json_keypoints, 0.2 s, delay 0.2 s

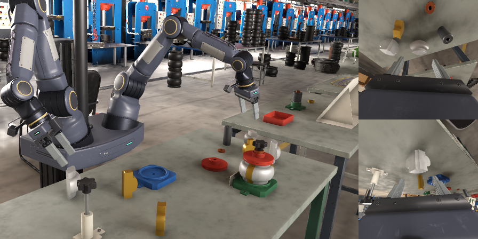R 292 -373 128, 49 32 -82, -55 84 0, 76. L 589 323 172, 14 29 -94, -84 54 4, 76. Base. Camera 1063 -1055 554, -48 83 -29, 85 52 6
{"right": {"points": [233.8, -411.3, 225.5, 318.3, -413.3, 127.8, 265.9, -333.4, 127.6]}, "left": {"points": [572.1, 287.9, 285.8, 548.6, 349.2, 174.4, 629.8, 297.4, 170.4]}, "base": [0.0, 0.0, 0.000]}

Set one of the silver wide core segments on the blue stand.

{"right": {"points": [233.9, -411.1, 225.6, 318.4, -413.0, 127.9, 265.9, -333.2, 127.6]}, "left": {"points": [620.6, 256.1, 246.9, 653.2, 334.2, 149.1, 704.5, 252.5, 148.6]}, "base": [-0.1, -0.1, 0.000]}
